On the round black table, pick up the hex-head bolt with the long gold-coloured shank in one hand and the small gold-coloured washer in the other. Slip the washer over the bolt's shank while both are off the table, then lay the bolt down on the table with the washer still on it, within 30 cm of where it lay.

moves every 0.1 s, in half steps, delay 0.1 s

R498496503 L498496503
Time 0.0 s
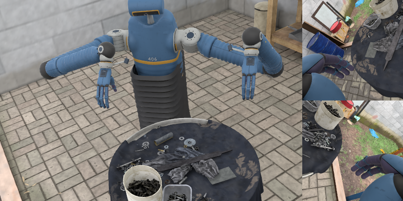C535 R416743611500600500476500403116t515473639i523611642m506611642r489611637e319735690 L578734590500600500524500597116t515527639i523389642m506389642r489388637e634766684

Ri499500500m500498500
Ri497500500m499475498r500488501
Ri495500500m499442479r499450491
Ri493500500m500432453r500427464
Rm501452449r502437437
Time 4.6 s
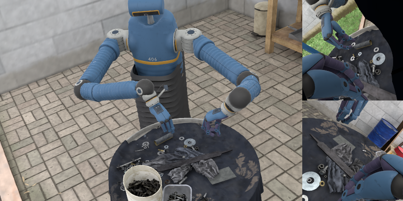C535 R487772573519598506544497410012t516520645i515558643m506535580r491531570e371757661 L537760547500600501595500467009t515470645i523446641m506446641r491469570e589756642

R536526484498490496500 L490500494500512500500e474486489
R529526487498492496500i500496498m500499499r500500499
R521520489499492497500t499503500m500499497r500501497
R514514492499494497500i500501500m500499501r500500501
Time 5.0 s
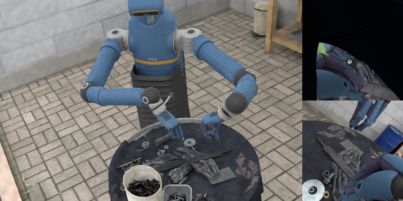C535 R495779568521598506552495415009t516522645i515557642m506535580r491531570e378762659 L534762544500600500591500458014t515473644i524444642m506443642r491469571e586752640

R508506498i500499500m500499500r500500501
R503500502m500499498r500500498
Rt499502499m500500497
Rt499503499m500500497r500500496
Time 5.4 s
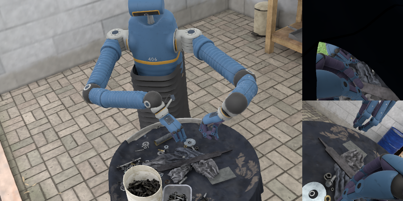C535 R497782567521597507554494416007t516523645i516556641m506536579r491532570e381763659 L534762544500600500591500458014t515473644i524444642m506443642r491469571e585752639

Rt499501499i500503501m500499502r500499503
Ri499503501m500498504
L498494503
R497492505m500499502 L497492505
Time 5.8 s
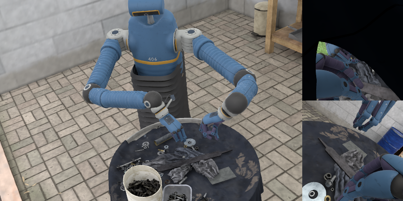C535 R498782567521597507554494416005t517526644i516557642m506536579r491531570e381763659 L534762544500600500591500458014t515473644i524444642m506443642r491469571e586752639

hold
hold
hold
R506510509500498500500
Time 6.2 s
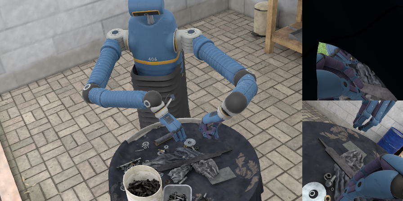C535 R497781567521597507554494416005t517526644i515558642m506535581r491531571e380763659 L534761545500600500591500458014t515473644i524444642m506443642r491469571e586752640

R515522514500496500500
R517532515
R511532512500498500500
R505528508 L498494503
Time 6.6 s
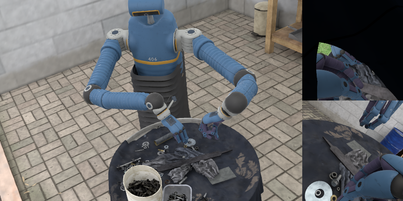C535 R500786569521597507555494417005t517526644i515558642m506535581r491531571e381765659 L534762545500600500591500458014t515473644i524444642m506443642r491469571e586752640

R500520504t499498499
R498510503
hold
hold
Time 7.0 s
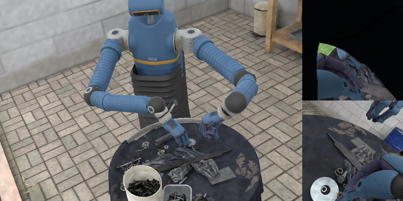C535 R501791570521597508556494417005t517526644i515558642m506535581r491531571e381768660 L534761545500600500591500458014t515473644i524444642m506443642r491469571e586752639

R499496502
hold
R499500502m500500501
R499506502
R499508502
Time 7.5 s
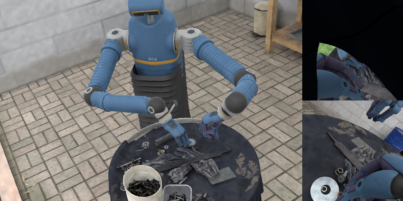C535 R501792570521597508556494417005t517527644i515558642m506535581r491531571e381768660 L534761545500600500591500458014t515473644i524444642m506443642r491469571e586752639

R498506503
R498502503
R499502502
R499502502t498497499m500499500
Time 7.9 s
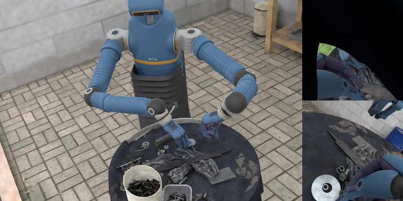C535 R501794570521597508556494417005t517527644i515558642m506535581r491531571e381770660 L534761545500600500591500458014t515473644i524444642m506443642r491469571e586752639

R499502502
Rt496496500
R499502502
Rt496496500
Rt496496500
Rt497500500i500498500
Rt498504500i500495500
Rt499504500i500495500
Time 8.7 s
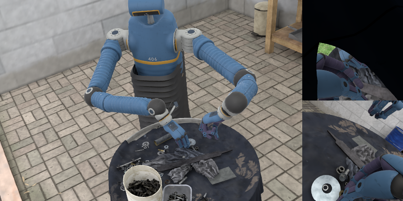C535 R501794570521597508556494417005t516526645i515557642m506535581r491531571e381770660 L534761545500600500591500458014t515473644i524444642m506443642r491469571e585752639

Ri500494500
Rt499504500
hold
hold
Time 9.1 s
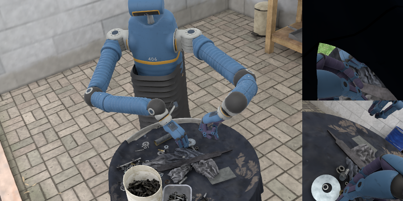C535 R501794570521597508556495417001t517527644i515552643m506535581r491531571e381770660 L534761545500600500591500458014t515473644i524444642m506443642r491469571e585752639

Rt498504499
hold
Rt498505499
Rt498503500i500496498m501499499
Rt498504500i500495498m501500496r500501497
Ri500494498r500500496
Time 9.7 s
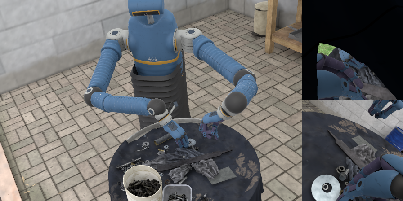C535 R501794570521597508556494417000t517528644i515551642m507535580r491531570e381770660 L534761545500600500591500458014t515473644i524444642m506443642r491469571e585752639

Ri501495499m500500496r500500496
Ri501496499m500500496r500501497
hold
hold
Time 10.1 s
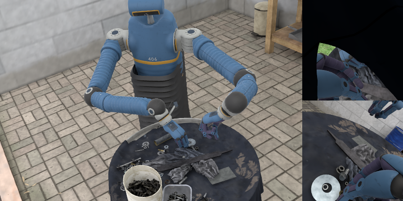C535 R501794570521597508556494417000t517528644i515550643m506535578r491532566e381770660 L534761545500600500591500458014t515473644i524444642m506443642r491469571e585752639

Rm500500496r500501498
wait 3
R498500503
R498496503
R499494502
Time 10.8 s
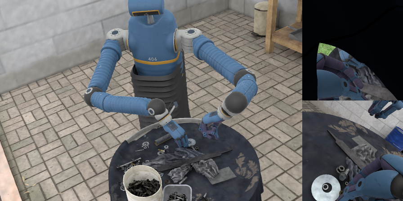C535 R501794570521597508556494417000t517528644i515550643m506535576r491533563e381770660 L534761545500600500591500458014t515473644i524444642m506443642r491469571e585752639

R499490502
R498486503
R495472504
R492458505
